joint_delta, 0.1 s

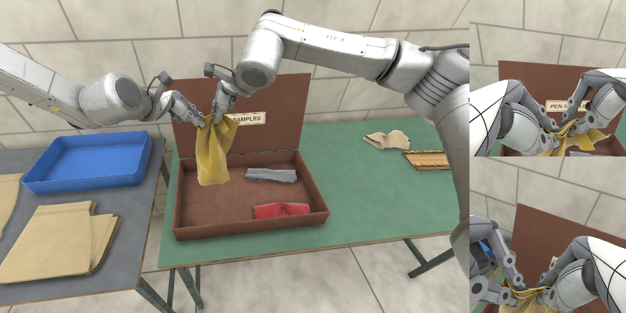R joints 85 51 -64 101 -112 68 -101, 638 -18 1184, 0 34 -94, 100 0 0, 0, tips 17 41 135, 25 54 136, 9 53 136, -11 46 60. L joints 129 52 -145 120 -13 -23 -156, 619 27 1191, 9 -66 -74, -99 -14 0, 0, tips 17 -39 136, 26 -51 135, 9 -53 136, -11 -46 60. Torso joints 805. Base. Camera 135 -10 1509, 72 -9 -69, -12 -99 0

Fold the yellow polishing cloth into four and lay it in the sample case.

Rt503524491i497489495m497489494r500499501 L500500500500500501500500t503475490i496508497m497512493r500500500 B500500500
